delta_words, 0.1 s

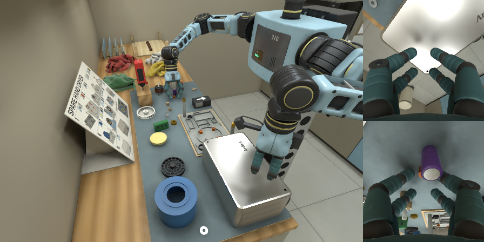R -56 546 919, 6 95 -31, 98 0 19, 25, tips 19 -21 131, 19 20 131, -19 20 131, -19 -20 132. L 194 397 312, 0 100 0, 50 0 87, 19, tips 19 18 131, 19 -18 131, -19 -17 131, -19 17 131. Base. Camera 1440, -2 62 79, 100 3 0

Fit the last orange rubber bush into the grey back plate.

R down 1 tipaway 0 close 11t500506500i500496500m500494500r500506500 L right 0 close 1t500500500i500500500m500500500r500500500 B500500500
